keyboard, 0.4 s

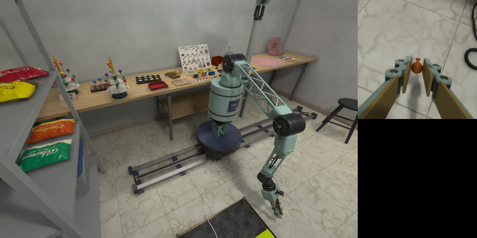R 756 1310 545, 38 82 -43, -74 -1 -67, 25. Base. Camera 1419, -1 59 81, 100 2 0

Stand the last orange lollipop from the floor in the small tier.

> a13 r87 w10 x1
